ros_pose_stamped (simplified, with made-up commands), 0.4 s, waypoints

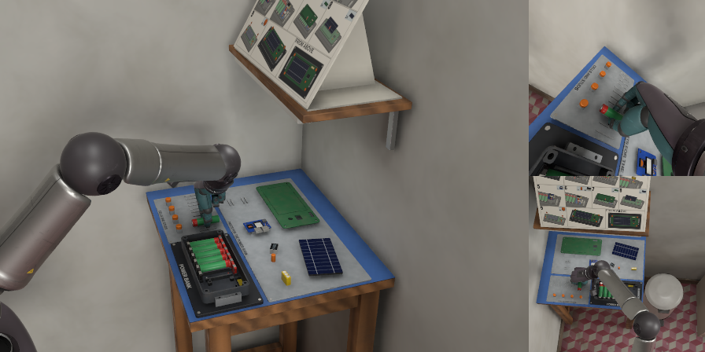R 612 129 15, 1 3 -100, 31 95 3, 5, tips 15 32 124, 16 60 125, 6 44 72, -10 40 63, -21 40 58. Base. Camera -9 -928 771, 53 71 -47, 80 -60 0
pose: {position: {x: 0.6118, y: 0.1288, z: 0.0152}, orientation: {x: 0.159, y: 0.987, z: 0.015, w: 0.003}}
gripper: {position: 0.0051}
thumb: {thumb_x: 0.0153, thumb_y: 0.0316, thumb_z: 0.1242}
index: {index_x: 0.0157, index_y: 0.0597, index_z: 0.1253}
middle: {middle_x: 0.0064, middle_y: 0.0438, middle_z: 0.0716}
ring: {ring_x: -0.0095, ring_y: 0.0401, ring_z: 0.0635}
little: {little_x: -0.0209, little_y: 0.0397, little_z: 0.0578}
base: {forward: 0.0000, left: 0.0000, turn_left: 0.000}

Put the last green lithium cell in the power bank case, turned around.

pose: {position: {x: 0.6111, y: 0.1266, z: 0.0360}, orientation: {x: 0.157, y: 0.987, z: 0.020, w: 0.000}}
gripper: {position: 0.0000}
thumb: {thumb_x: 0.0162, thumb_y: 0.0428, thumb_z: 0.1210}
index: {index_x: 0.0177, index_y: 0.0476, index_z: 0.1216}
middle: {middle_x: 0.0064, middle_y: 0.0439, middle_z: 0.0674}
ring: {ring_x: -0.0095, ring_y: 0.0399, ring_z: 0.0593}
little: {little_x: -0.0209, little_y: 0.0395, little_z: 0.0550}
base: {forward: -0.0001, left: 0.0002, turn_left: 0.000}
